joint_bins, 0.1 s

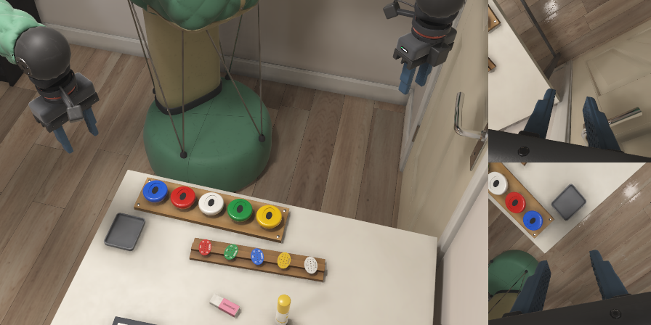R joints 8 109 -1 108 112 -86 6, 595 -642 268, 6 5 -100, 18 -98 -4, 50. L joints 109 16 -92 72 106 -96 54, 889 -44 318, 3 -3 -100, 4 100 -2, 36. Torso joints 510. Camera 1370 -811 1101, -51 37 -78, 58 81 1

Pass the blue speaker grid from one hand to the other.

113 138 132 127 135 145 120 115 128 126 130 132 127 133 130 82 129
